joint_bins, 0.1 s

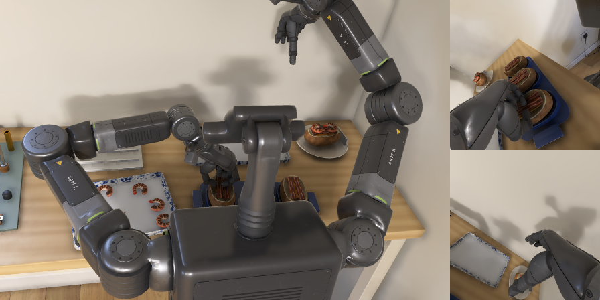R joints 133 31 -74 69 -98 103 -143, 560 -202 1227, 0 0 -100, 100 0 0, 96, tips 15 -12 123, 21 106 124, 4 106 125, -13 107 122, -28 104 102. L joints 104 32 -85 115 106 -59 -15, 375 -20 921, 0 0 -100, 11 99 0, 4, tips 18 -33 107, 19 -58 109, 7 -45 64, -10 -42 57, -22 -42 52. Torso joints 185. Base. Camera -430 213 1732, 74 -22 -63, -19 -98 11

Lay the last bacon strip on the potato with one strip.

128 128 128 128 128 128 128 255 128 128 128 128 128 128 128 128 128 128 128 128 128 128 128 128 128 128 128 128 128 128 16 128 129 128 128 127 128 128 128 128 128 128 128 128 128 128 128 128 128 128
